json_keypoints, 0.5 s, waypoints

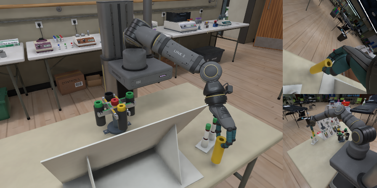R 679 -20 124, 0 0 -100, 95 -31 0, 25, tips 13 22 104, 18 59 105, 3 60 105. Base. Camera 928 -457 542, -75 43 -49, 50 86 -1
{"arm": {"points": [678.9, -20.4, 244.3, 658.1, -13.2, 124.2, 700.8, -26.9, 124.4], "thumb": [13.0, 21.6, 104.2], "index": [17.7, 58.6, 105.1], "middle": [3.1, 59.5, 105.2]}, "base": [0.0, 0.0, 0.000]}

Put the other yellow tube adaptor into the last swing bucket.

{"arm": {"points": [615.5, -37.3, 347.7, 602.5, -28.7, 227.7, 628.2, -45.0, 227.6], "thumb": [14.5, 35.9, 100.7], "index": [17.7, 48.6, 102.1], "middle": [3.2, 53.5, 103.0]}, "base": [1.0, -0.4, 0.000]}
